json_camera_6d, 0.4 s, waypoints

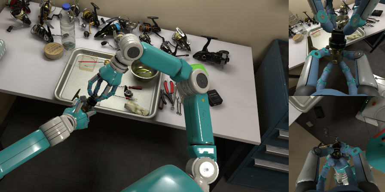R -166 -4 1103, -57 72 38, 24 59 -77, 27, tips 0 -20 123, 21 0 123, 0 21 123, -21 0 123. L -210 55 1127, 25 -23 94, 94 -17 -29, 28, tips 0 23 123, 25 0 123, 0 -19 122, -17 0 121. Camera 1097, 13 -63 -77
{"right": {"position": [-0.166, -0.004, 1.103], "rotation": [0.783, 0.351, 0.514, 0.238, 0.593, -0.769], "gripper": 0.027, "thumb": [0.000, -0.020, 0.123], "index": [0.021, 0.000, 0.123], "middle": [0.000, 0.021, 0.123], "ring": [-0.021, 0.000, 0.123]}, "left": {"position": [-0.210, 0.055, 1.127], "rotation": [-0.229, -0.958, -0.172, 0.940, -0.172, -0.294], "gripper": 0.028, "thumb": [0.000, 0.023, 0.123], "index": [0.025, 0.000, 0.123], "middle": [0.000, -0.019, 0.122], "ring": [-0.017, 0.000, 0.121]}}

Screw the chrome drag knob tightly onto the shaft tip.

{"right": {"position": [-0.166, -0.006, 1.101], "rotation": [0.823, 0.454, 0.342, 0.072, 0.513, -0.856], "gripper": 0.005, "thumb": [0.000, -0.013, 0.120], "index": [0.010, 0.000, 0.119], "middle": [0.000, 0.010, 0.119], "ring": [-0.010, 0.000, 0.119]}, "left": {"position": [-0.210, 0.055, 1.126], "rotation": [-0.229, -0.958, -0.173, 0.940, -0.172, -0.295], "gripper": 0.013, "thumb": [0.001, 0.004, 0.113], "index": [-0.003, 0.001, 0.108], "middle": [0.007, -0.003, 0.114], "ring": [-0.009, 0.001, 0.118]}}
